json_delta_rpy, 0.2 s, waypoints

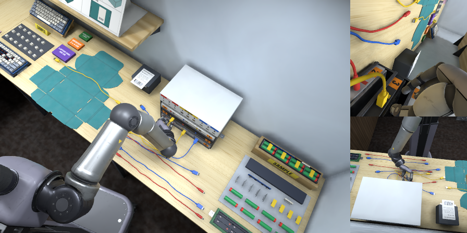R 547 -274 108, 83 -19 -52, 22 98 -1, 11, tips 13 23 105, 13 56 106, 5 36 62, -8 34 55. Base. Camera 81 -431 1130, 44 12 -89, 36 -93 5

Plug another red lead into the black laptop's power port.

{"arm": {"position": {"x": -10.3, "y": 3.0, "z": 15.0}, "rotation": {"roll": -0.1, "pitch": -0.1, "yaw": 0.4}, "grip": 0.13, "thumb": {"thumb_x": 0.4, "thumb_y": -0.6, "thumb_z": -0.2}, "index": {"index_x": -0.1, "index_y": 0.6, "index_z": 0.1}, "middle": {"middle_x": 0.0, "middle_y": -0.3, "middle_z": -0.4}, "ring": {"ring_x": 0.0, "ring_y": 0.2, "ring_z": -0.4}}, "base": {"forward": 0.0, "left": 0.1, "turn_left": 0.0}}
